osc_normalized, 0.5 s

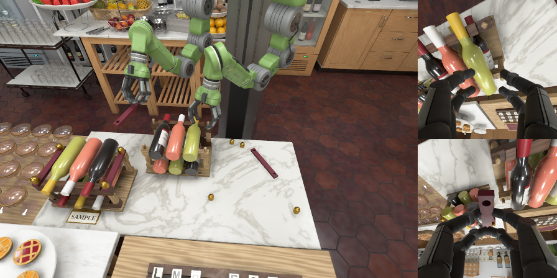R 576 -198 300, 55 11 -83, -20 98 0, 15, tips 19 -16 145, 18 15 145, -18 4 142, -18 -5 142. L 497 68 249, 26 -8 -96, -7 99 -10, 44, tips 18 30 146, 18 -30 146, -18 -30 147, -18 30 147. Base. Camera 1026 397 809, -60 -34 -73, -50 87 0

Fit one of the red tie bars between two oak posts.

[-0.097, 0.166, -0.465, -0.004, -0.018, 0.316, 1.00, -0.005, -0.083, 0.072, 0.000, 0.095, 0.106, 0.000, 0.099, 0.105, 0.000, -0.098, 0.105, 0.000, 0.002, 0.000, 0.000, 0.000, 0.000, 0.31, 0.000, 0.000, 0.000, 0.000, 0.000, 0.000, 0.000, 0.000, 0.000, 0.000, 0.000, 0.000, 0.000, 0.000, 0.000]
